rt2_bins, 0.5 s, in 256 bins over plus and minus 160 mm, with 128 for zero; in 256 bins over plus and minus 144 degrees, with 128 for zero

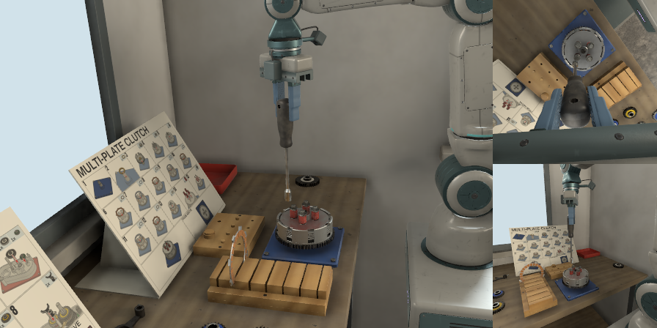R 430 66 1130, -1 0 -100, -80 60 0, 31. Base. Camera 230 1056 1402, 27 -90 -35, -96 -26 -6

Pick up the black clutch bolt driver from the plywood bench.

0 121 126 127 128 128 128 205 128 128 128
